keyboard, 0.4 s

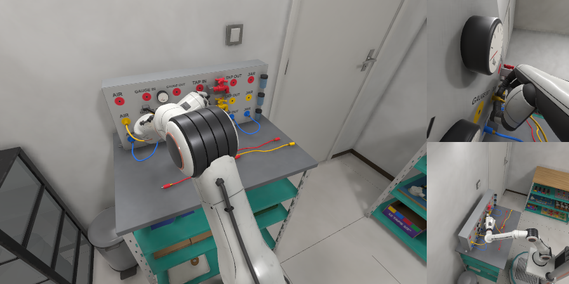R -45 446 797, 40 60 70, 64 -72 25, 6, tips 24 47 154, 25 84 156, 9 64 91, -14 60 81, -32 58 74. Base. Head -23 38. Camera 586, 0 62 78, 100 0 0

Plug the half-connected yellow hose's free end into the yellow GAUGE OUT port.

> a10 r26 s30 x1 index 0 1 0 middle 0 -2 7 ring 0 -2 6 little 0 -1 4
